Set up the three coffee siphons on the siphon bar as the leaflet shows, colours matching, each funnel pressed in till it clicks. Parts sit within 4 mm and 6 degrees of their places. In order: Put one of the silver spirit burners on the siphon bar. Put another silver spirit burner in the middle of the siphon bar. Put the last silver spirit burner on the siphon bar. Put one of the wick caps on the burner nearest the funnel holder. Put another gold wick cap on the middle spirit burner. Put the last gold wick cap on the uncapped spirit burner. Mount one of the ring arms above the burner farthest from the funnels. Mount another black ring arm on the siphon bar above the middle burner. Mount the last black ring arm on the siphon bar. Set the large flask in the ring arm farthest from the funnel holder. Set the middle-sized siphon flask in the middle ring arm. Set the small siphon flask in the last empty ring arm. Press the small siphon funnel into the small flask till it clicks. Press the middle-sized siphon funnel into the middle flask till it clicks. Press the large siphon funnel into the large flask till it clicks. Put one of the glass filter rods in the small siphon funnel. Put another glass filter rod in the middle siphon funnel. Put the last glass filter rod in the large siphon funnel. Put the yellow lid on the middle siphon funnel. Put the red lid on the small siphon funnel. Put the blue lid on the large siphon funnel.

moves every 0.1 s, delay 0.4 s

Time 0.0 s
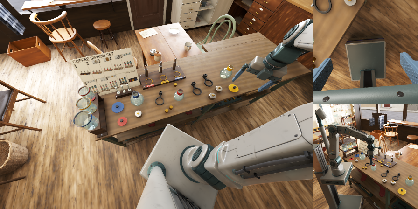C563 R610606330499600500586500448110e564518262

hold
B500500505
B500500517
B500500534
R499500501 B500500551
B500500563
R499500501 B500500570
R499500500 B500500572
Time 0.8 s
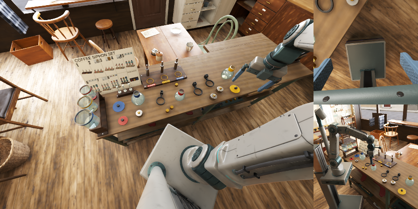C563 R610606330499600500586500448110e564518262

B500500571
B500500564
B500500554
B500500539
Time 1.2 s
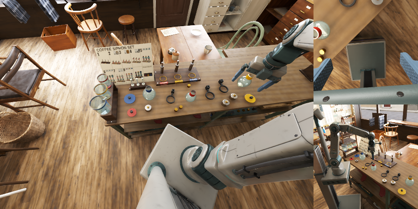C563 R610606330499600500586500448110e565518261

R501500499 B500500522
B501500510
R502500499 B503500512
R501500500 B507500528
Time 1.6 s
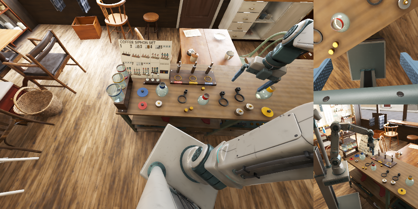C563 R610606330500600500586500448110e564518262

R499500501 B512500546
B515501560
B517501568
B518501573
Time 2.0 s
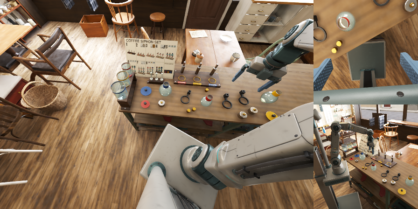C563 R610606330499600500586500448110e564518262

B519501574
R500500501 B518501572
B516501564
B514501553
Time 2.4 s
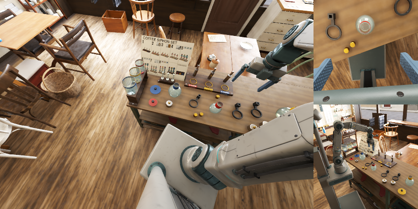C563 R610606330499600500586500448110e564518261

B510501539
R501500499 B506500523
hold
R501499498
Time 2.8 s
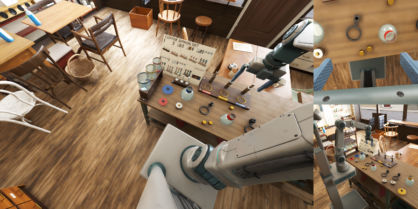C563 R610606330500600500586500448110e564518262

hold
hold
hold
R506505494
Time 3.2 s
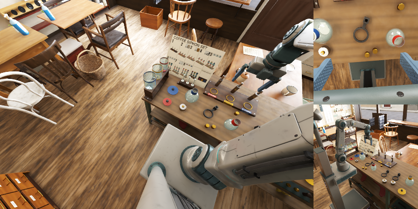C563 R610606330500600500586500448110e564518262

R512511486
R520519477500502500500
R525524471500503500464
R529529466500503500500
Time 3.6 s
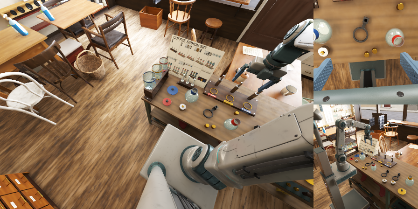C563 R611606329500600500586500449110e564518262

R531531464500503500500
R531531463500503500500
R531530464500504499500
R531531464500504499500
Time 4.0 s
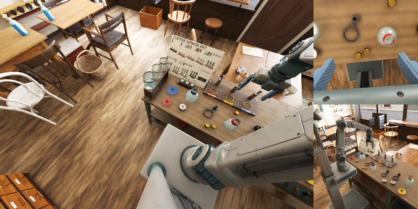C563 R619614320499600500584501446087e566518261

R531531463500504500500
R532531463500504500500
R531531464500504499500
R531531464499504499500
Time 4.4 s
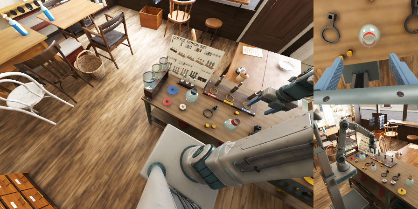C563 R632627305500600500581501442074e572519262

R531531464499504500500
R532531463500505500500
R531531463500505499500
R531530463500504499500
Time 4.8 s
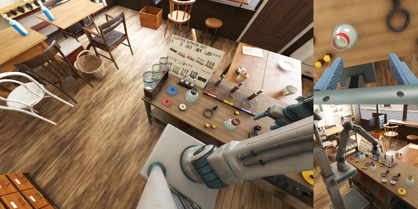C563 R647642288499600500578500437074e587524264

R531530464500503499500
R531531464500503500500
R530531464500503500500
R528530466500503499500
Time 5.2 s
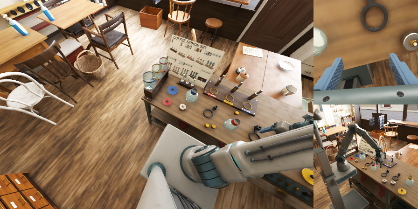C563 R658654274500600500574500432074e598530263

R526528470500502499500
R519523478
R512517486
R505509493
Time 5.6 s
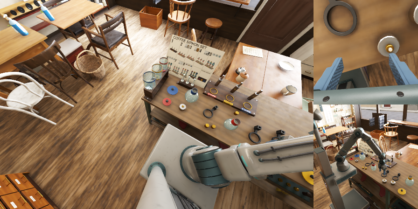C563 R672668258499600500570501429074e616542256

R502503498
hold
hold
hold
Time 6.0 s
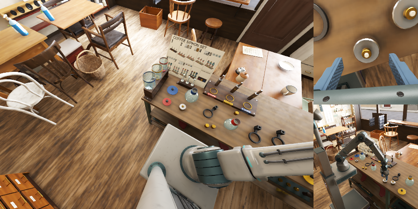C563 R678676251500600500570501428074e623549253

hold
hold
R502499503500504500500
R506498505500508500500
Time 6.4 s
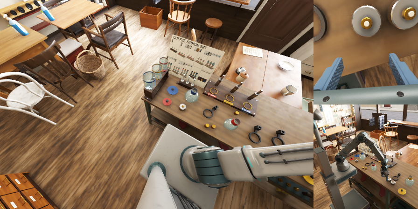C563 R678676251500600500570500428074e623549253

R509498507500512500500
R510498507500515500500
R510498507500518500500
R510498508500519500500
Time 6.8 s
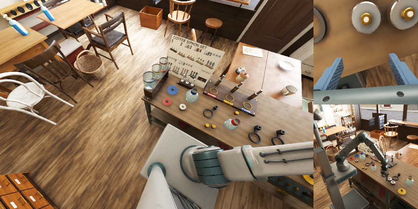C563 R679675252500600500566500425074e623549254

R509499508500520500500
R509499507500520500500
R510499507500520500500
R510499507500519499500
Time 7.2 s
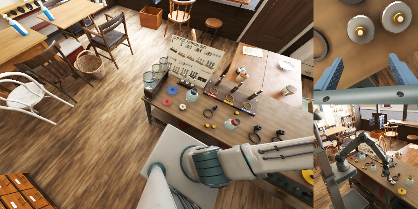C563 R683675254500600500548500412074e624551257

R510500509500518499500
R510500508500517500500
R509502507500512500500
R507504505500508500500
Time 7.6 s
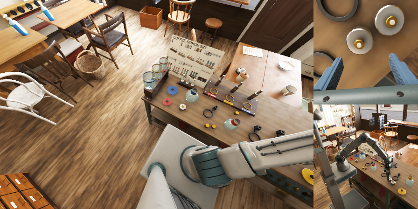C563 R687674257500600500521500402074e625554262

R504503503
hold
hold
hold
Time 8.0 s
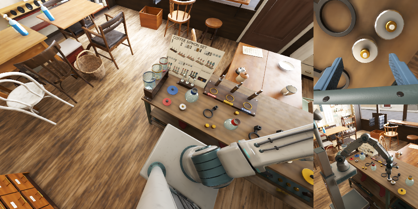C563 R691675261500600500500500400074e626557266

R500507499
R499516498
R499524498
R500527500
R500524500
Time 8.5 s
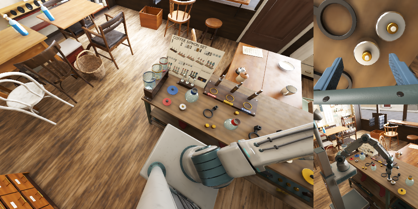C563 R692676261500600500498500400074e627558267

R500517500
R500509499
hold
hold
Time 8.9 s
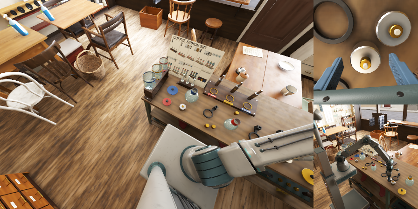C563 R692684261500600500498500400074e630563267

R500499500500500500460
R500499500500500500460
R500500500500500500460
R499500500500500500490
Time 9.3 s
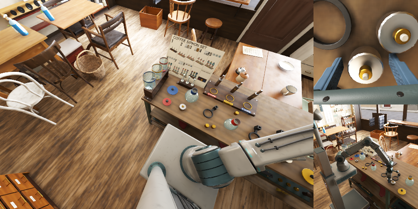C563 R692689260500600500498500400074e632566267

R499500500500500500490
R500500501500500500490
hold
R500500500
hold
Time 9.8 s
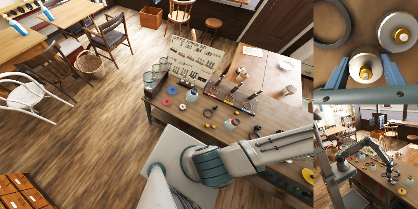C563 R691689260500600500498500400050e632566267

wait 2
R500490501
R499481503
R497474515500499500500
R496474529500498500500
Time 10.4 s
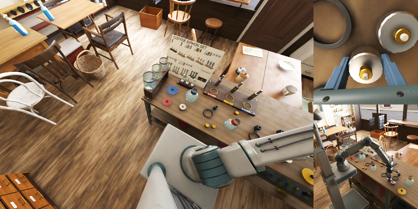C563 R692689260500600500498500400050e632566267

R494481545500497500500
R492489553500496500500
R491494557500494500500
R491495557500494500500
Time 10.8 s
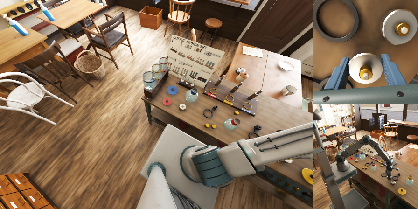C563 R691681265500600500499500400050e629562268

R490496557500494500500
R490496557500493500500
R490496557500493500500
R491496557500494500500
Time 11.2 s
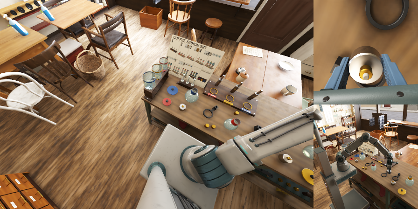C563 R688677286500600500506500400050e623559278

R491497557500494500500
R491497557501494500500
R491499554501495500500
R492501548500496500500
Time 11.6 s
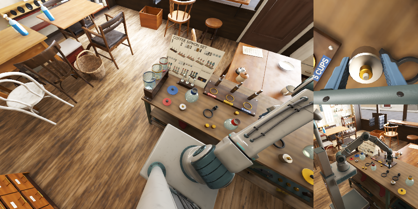C563 R683675310500600500515500401050e618561290

R494507535
R497511521
R499508509
hold
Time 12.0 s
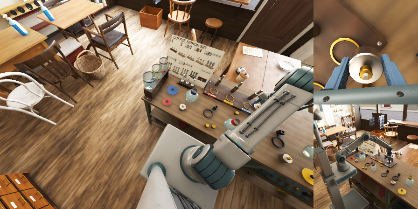C563 R680675335500600500523500403050e614568302

hold
hold
R500507498
R499514497
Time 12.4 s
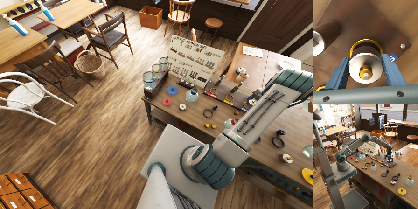C563 R679678341500600500524500403050e614573305

R499516498
R500512499
R500507500
hold
hold
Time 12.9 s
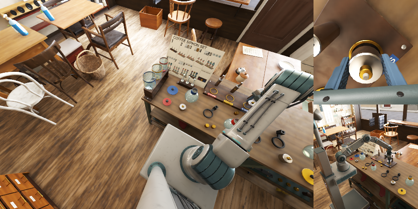C563 R678682340500600500524500403050e614575305

hold
hold
R500500500500500500516
hold
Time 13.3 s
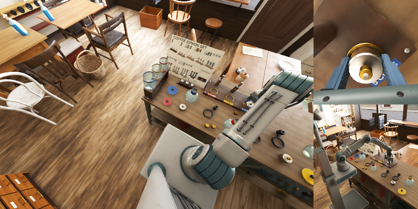C563 R679684340500600500524500403050e615576305

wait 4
R500495499
R500487500
R500476498
R501467494
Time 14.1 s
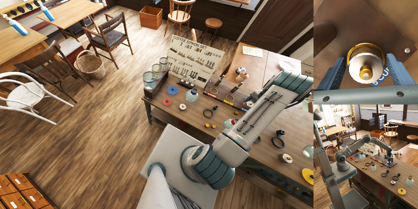C563 R679684340500600500524500403066e615576305

R505466483500499500500
R509473468500498500500
R512484456500497500508
R514494450500496500500
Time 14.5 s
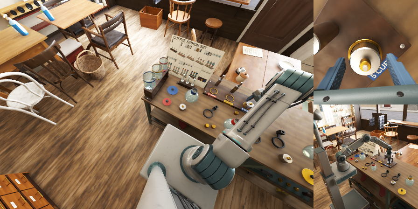C563 R679675339500600500524500403066e613570303

R514501448500496500500
R515504447500496500500
R515505446499495501500
R515504446499494500500e513498477
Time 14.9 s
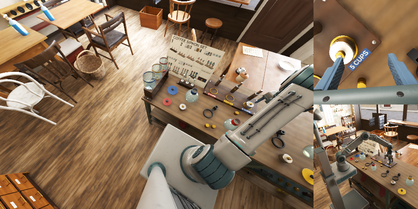C563 R682668326500600500527500404074e614563297

R515504447500494500500
R514504447500495500500
R515505446500495500500
R514505446500495500500
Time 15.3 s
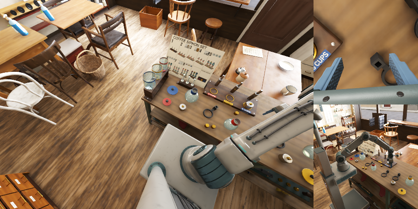C563 R689669304500600500534500406074e619559286

R514504447499495500500
R514504447499496500500
R514505449500496500500
R513505451500496500500
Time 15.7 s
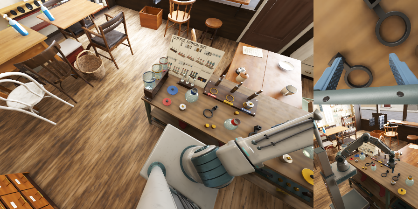C563 R695671281500600500541500409074e624559275

R511506460
R508507473
R504507485
hold
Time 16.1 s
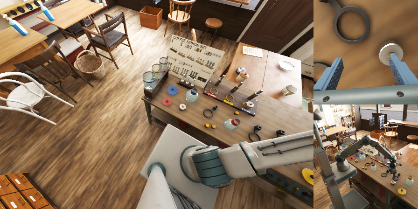C563 R701673257500600500548500412074e631562260

hold
R500499500
hold
R500504499
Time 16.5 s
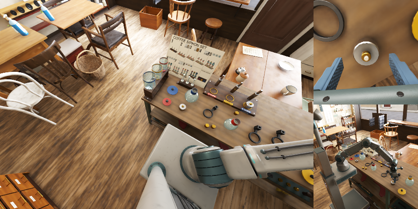C563 R703676249500600500548500412074e633564255

R500511500
R499519500
R499526500
R499526499
R500521500
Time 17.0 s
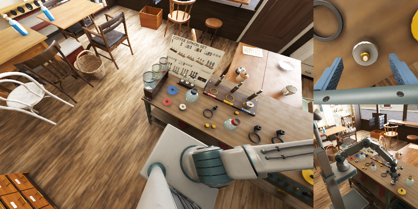C563 R703676249500600500548500412074e633565255

R500512500
R500506500
R500501500
hold
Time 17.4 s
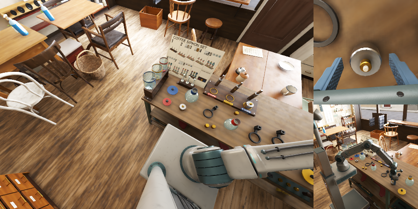C563 R703687249500600500548500412074e637571255

R500499500500499500460
R500500500500499500460
R500500500500500500460
R500500500500500500490
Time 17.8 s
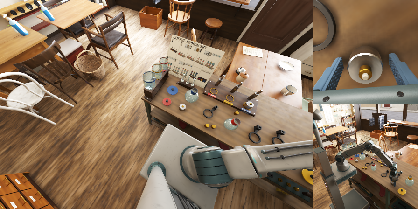C563 R703689249500600500548500412074e637572255

R500500500500500500490
R500500500500500500490
hold
hold
